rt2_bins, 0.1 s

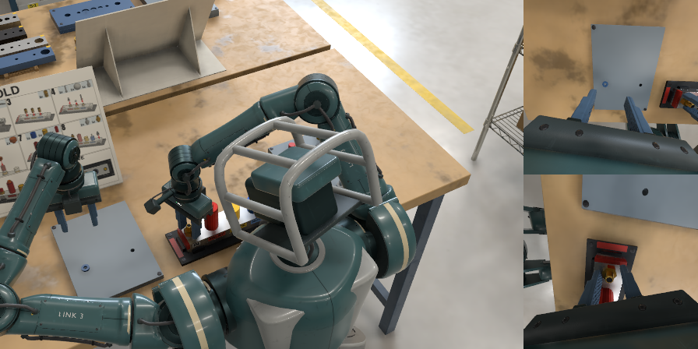R 326 90 56, 0 0 -100, 93 38 0, 33. L 378 314 146, 1 0 -100, -19 -98 0, 50. Base. Camera -505 400 1138, 60 -36 -72, -48 -87 3

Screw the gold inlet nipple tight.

0 127 128 128 128 128 135 178 128 128 128 128 128 128 138 128 128 128
